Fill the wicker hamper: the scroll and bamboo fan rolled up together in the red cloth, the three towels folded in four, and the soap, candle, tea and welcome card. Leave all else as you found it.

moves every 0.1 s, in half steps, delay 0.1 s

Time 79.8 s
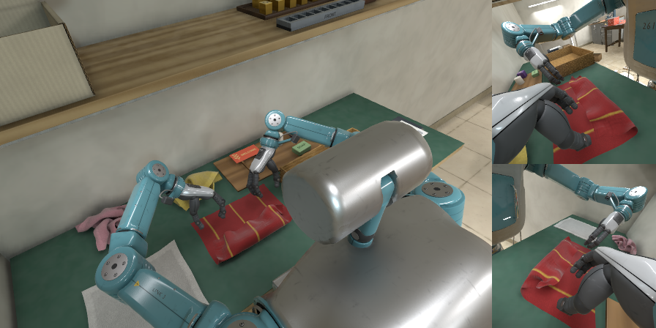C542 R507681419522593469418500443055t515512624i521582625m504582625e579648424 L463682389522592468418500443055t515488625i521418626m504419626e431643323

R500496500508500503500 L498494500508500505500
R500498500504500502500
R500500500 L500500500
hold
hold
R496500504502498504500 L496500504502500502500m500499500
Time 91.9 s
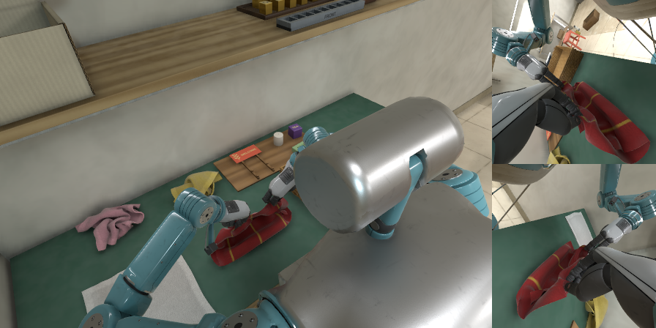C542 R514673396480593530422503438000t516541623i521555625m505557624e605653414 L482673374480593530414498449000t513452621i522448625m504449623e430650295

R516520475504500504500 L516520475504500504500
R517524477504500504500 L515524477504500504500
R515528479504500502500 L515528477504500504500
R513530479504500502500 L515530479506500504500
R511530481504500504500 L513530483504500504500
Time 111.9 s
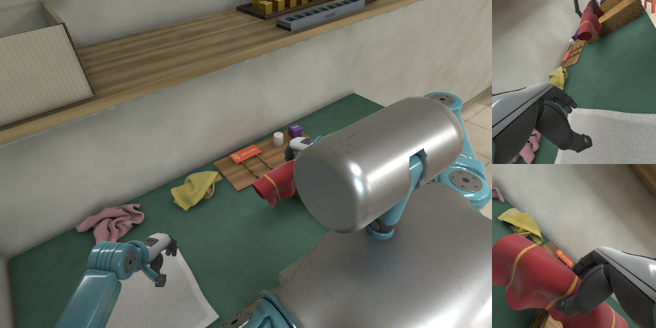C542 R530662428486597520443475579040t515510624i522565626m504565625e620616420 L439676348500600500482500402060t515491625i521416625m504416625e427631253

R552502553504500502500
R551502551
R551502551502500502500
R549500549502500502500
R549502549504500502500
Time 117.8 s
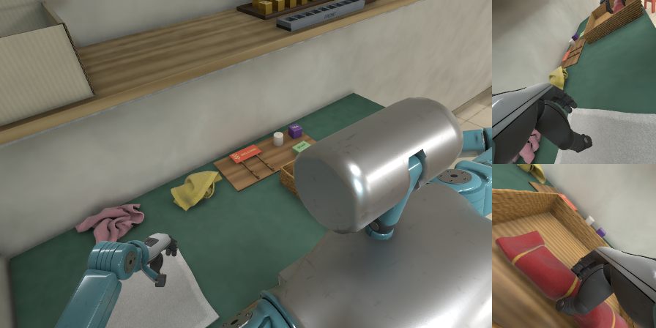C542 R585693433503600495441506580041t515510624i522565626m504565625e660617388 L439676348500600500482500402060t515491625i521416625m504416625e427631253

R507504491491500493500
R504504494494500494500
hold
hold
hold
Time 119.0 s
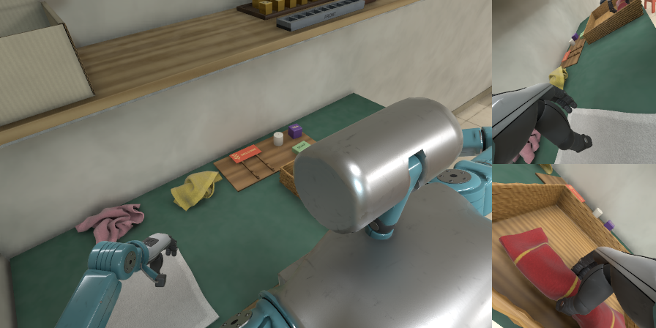C542 R587694430508599489441514580041t515510624i522565626m504565625e660617388 L439676348500600500482500402060t515491625i521416625m504416625e427631253

R502502498
R502502498
hold
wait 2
Rt501519498i499491497m501496498
Rt500509500i499504500m500507500
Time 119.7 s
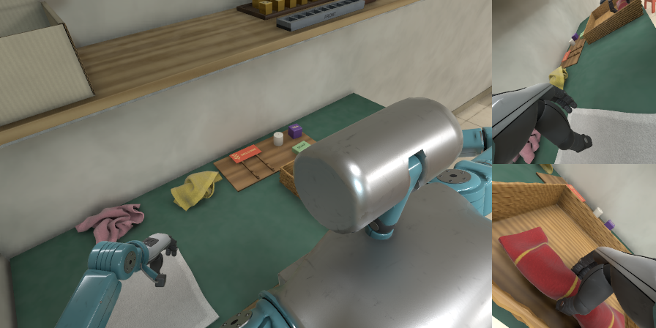C542 R588695430508599489441514580041t515510624i521565626m504565626e660617388 L439676348500600500482500402060t515491625i521416625m504416625e427631253

Rt500498500i500519500m500517500
Rt500493500i500523500m500522500
Rt500490500i500523499m500519500
Ri500519498m500513499
Rt500498500i500514498m500508499
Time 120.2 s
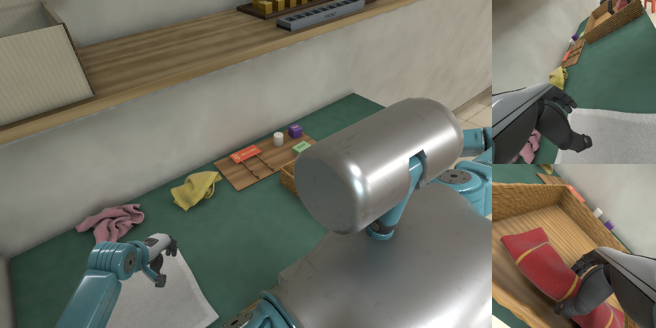C542 R588694430508599489441513580068t515504625i521588626m504587625e660617388 L439676348500600500482500402060t515491625i521416625m504416625e427631253

Rm500506500
hold
Ri500499500
Ri500494501
Ri500493502
Ri500494501m501504501
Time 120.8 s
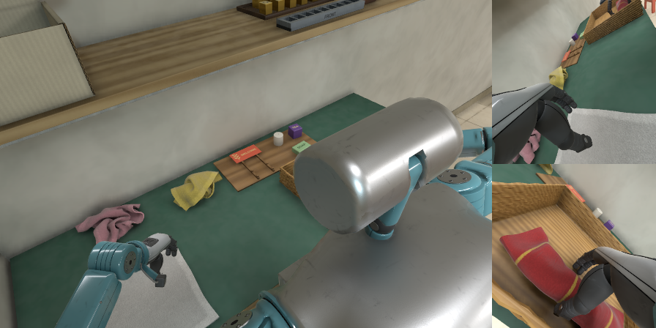C542 R588694430508599490441513580074t515503625i521595624m504591625e660617388 L439676348500600500482500402060t515491625i521416625m504416625e427631253

R500500500
R500494500i500496500m500502501
R498484502
R496472502i500500501m500498500
R496464504i500501500m500497500
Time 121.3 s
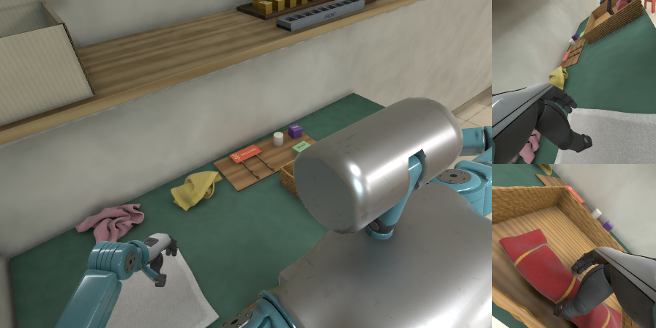C542 R587691430508599489441514580073t515503625i521590625m504593626e661617387 L439676348500600500482500402060t515491625i521416625m504416625e427631253

R494458506
R492454507
R488454507502496502500
R484456507504494502500
R480456507504492504500
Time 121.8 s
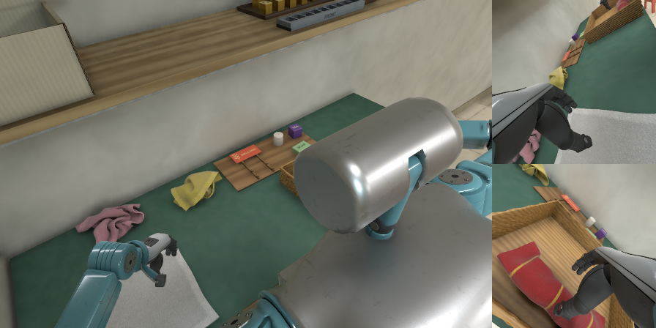C542 R585679432507599491440512579072t515503625i521591625m504591626e661616386 L439676348500600500482500402060t515491625i521416625m504416625e427631253

R476460506504490506500
R476466506506490506500
R480474505506492504500
R484482503504492504500
R490490503
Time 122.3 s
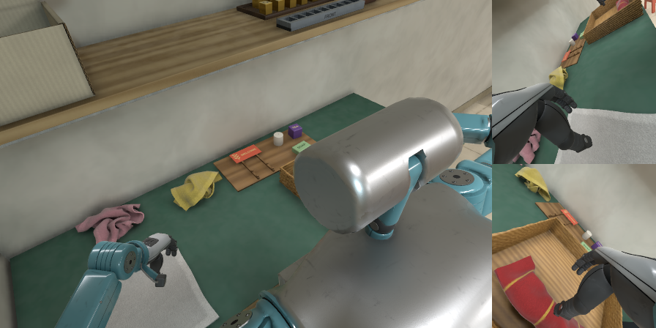C542 R579671433504600496433506574072t515503625i521591625m504591626e660616388 L439676348500600500482500402060t515491625i521416625m504416625e427631253

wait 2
R500500500
hold
L500502500
L502506500
L506514498
L508522497
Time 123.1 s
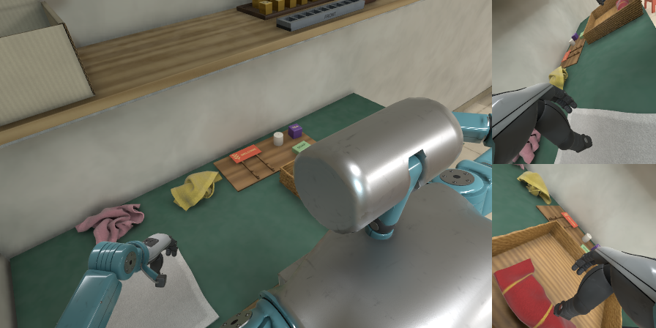C542 R579671434504600496432505573072t515503625i521591625m504591626e660616388 L439676348500600500482500402060t515491625i521416625m504416625e427631253

L510528497
L510534499502500500500
L508538497
L506538498
L504538500
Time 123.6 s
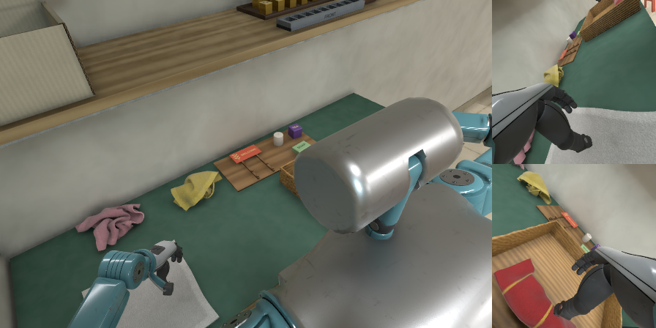C542 R579671434504600496432505573072t515503625i521591625m504591626e660616388 L441685347500600501482501402060t515491625i521416625m504416625e428633252

L504540500
L502538500
L498532500
L500526500
L500518500
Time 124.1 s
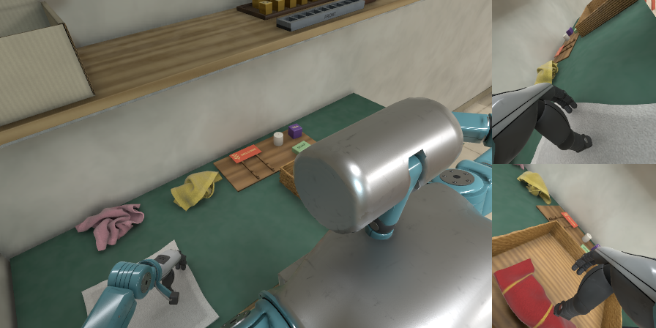C542 R579671434504600496432505573072t515503625i521591625m504591626e660616388 L442694347500600501482501402060t515491625i521416625m504416625e429636252

L500510500
hold
hold
L504502504e498498504
L511502507
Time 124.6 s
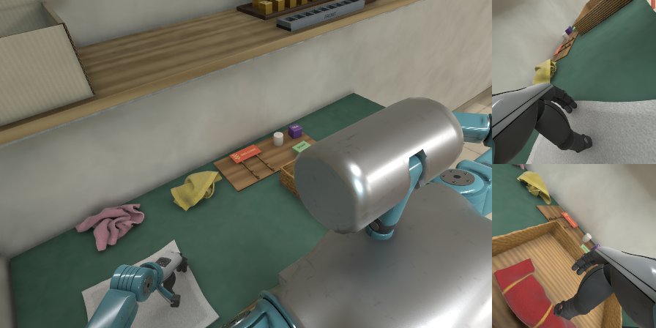C542 R579671434504600496432505573072t515503625i521591625m504591626e660616388 L442696347500600501482501402060t515491625i521416625m504416625e429637253

L521502515
L531502520t501498499m500499500
L540500527t502497500i501500501
R500500500 L546500531
L548502533t502497500m500498500
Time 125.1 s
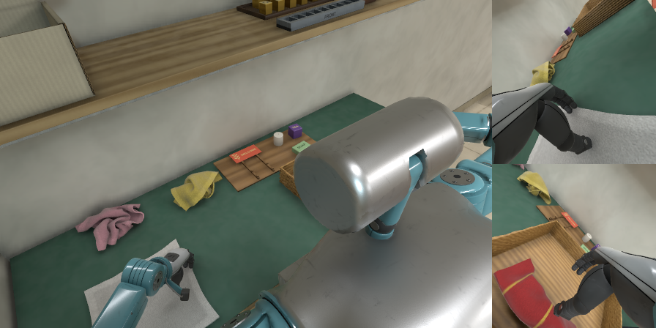C542 R579671434504600496432505573072t515503625i521591625m504591626e660616388 L449696352500600501482501402060t514491624i521416626m504417625e429644259

L548500531t502498500m500498501
L548500531i499500499m500499500
L546500533t503497500m500501500
L544500533m500501500
L544500531t501498500
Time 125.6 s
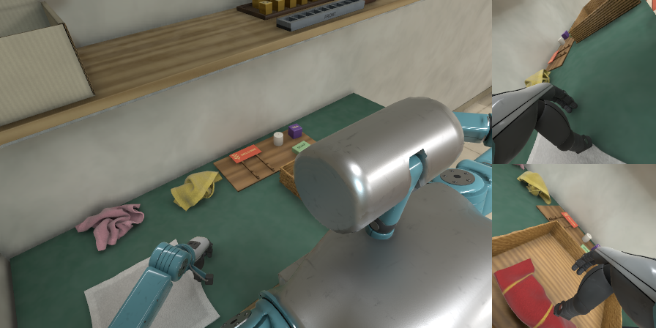C542 R579671434504600496432505573072t515503625i521591625m504591626e660616388 L461696361500600501482501402059t516490624i521416625m504415625e431654271

L544500531t499501500
L546500531
L546500531
L544500531
L544500531
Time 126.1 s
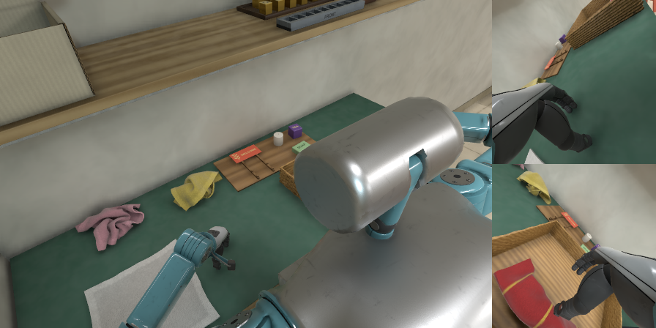C542 R579671434504600496432505573072t515503625i521591625m504591626e660616388 L472696368500600501482501402059t516490624i521416625m504415625e434660281

L546500531
L546500531
L544500531
L544498531
L546500529e523510547
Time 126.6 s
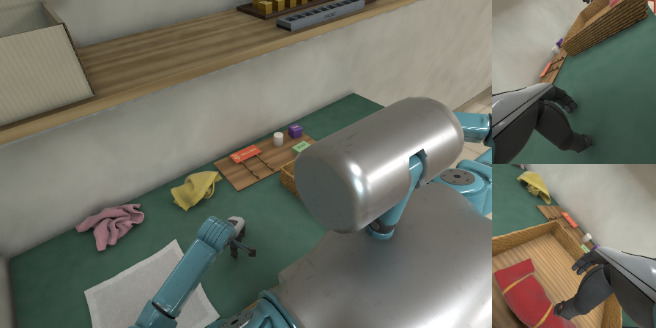C542 R579671434504600496432505573072t515503625i521591625m504591626e660616388 L485696378500600501482501402059t516490624i521416625m504415625e442667297

L546500531
L544500531
L544500531
L546500529
L546498531
